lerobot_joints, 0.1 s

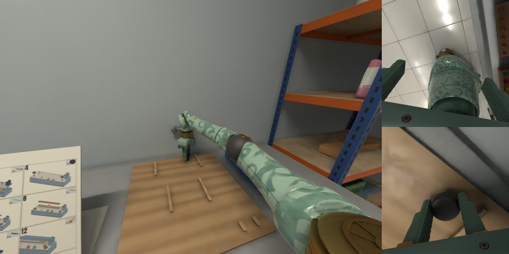R joints 101 47 -70 49 -144 121 117, 653 -477 31, 0 1 -100, 38 -93 -1, 36. L joints 56 97 -29 144 141 -114 117, 331 350 63, -7 -1 -100, 49 -87 -3, 110. Torso joints 152. Base. Head -46 20. Camera 222 -67 423, 65 -67 -35, -72 -70 0
{"right_j1.pos": 101.0, "right_j2.pos": 46.9, "right_j3.pos": -69.7, "right_j4.pos": 48.8, "right_j5.pos": -144.5, "right_j6.pos": 120.5, "right_j7.pos": 116.8, "right_grip.pos": 33, "left_j1.pos": 56.2, "left_j2.pos": 97.0, "left_j3.pos": -29.2, "left_j4.pos": 143.8, "left_j5.pos": 141.2, "left_j6.pos": -113.9, "left_j7.pos": 117.3, "left_grip.pos": 100, "t1.pos": 152.4, "forward.pos": 0.0, "left.pos": 0.0, "turn_left.pos": 0.0, "pan.pos": -45.8, "tilt.pos": 20.3}

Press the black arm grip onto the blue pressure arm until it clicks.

{"right_j1.pos": 101.3, "right_j2.pos": 46.9, "right_j3.pos": -69.8, "right_j4.pos": 48.8, "right_j5.pos": -144.5, "right_j6.pos": 120.8, "right_j7.pos": 116.6, "right_grip.pos": 0, "left_j1.pos": 56.2, "left_j2.pos": 97.0, "left_j3.pos": -29.2, "left_j4.pos": 143.8, "left_j5.pos": 141.2, "left_j6.pos": -113.9, "left_j7.pos": 117.2, "left_grip.pos": 100, "t1.pos": 152.4, "forward.pos": 0.0, "left.pos": 0.0, "turn_left.pos": 0.0, "pan.pos": -45.8, "tilt.pos": 20.3}
